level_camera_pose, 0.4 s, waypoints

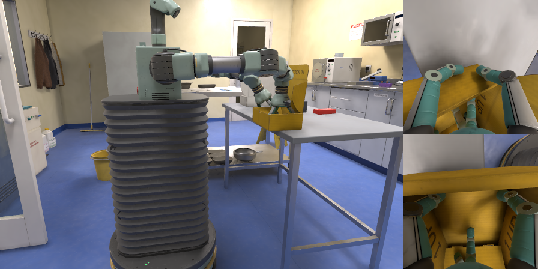R 379 254 1180, -1 100 1, -89 -1 45, 106, tips 0 -61 146, 53 30 147, -53 30 147. L 393 230 1357, 54 84 6, 63 -45 64, 48, tips 0 21 147, 21 -12 147, -45 -25 146. Base. Camera 1071, 0 25 97, 100 1 0
R595563545499600501411499545106t500500500i500500500m500500500 L598557589554584506563455564048t500500500i500500500m500500500 B500500500

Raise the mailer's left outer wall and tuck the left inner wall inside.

R594566545497600500410497544090t500499500i499500500m507499501 L599559590554584506563455564032t500493497i492505497m509504500
